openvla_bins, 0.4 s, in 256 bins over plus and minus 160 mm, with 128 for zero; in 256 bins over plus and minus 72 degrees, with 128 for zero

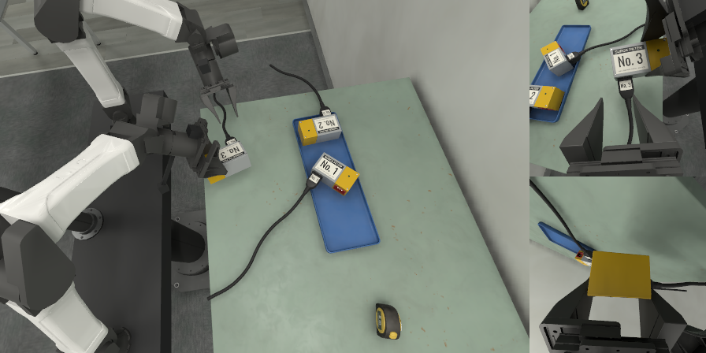R -124 -33 668, 77 7 64, -44 -67 60, 67. L -101 -164 672, 33 87 36, -92 38 -7, 47. Camera 723, -5 -36 -93

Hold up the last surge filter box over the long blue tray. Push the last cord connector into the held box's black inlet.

185 160 100 133 120 112 190 122 83 105 127 126 122 160
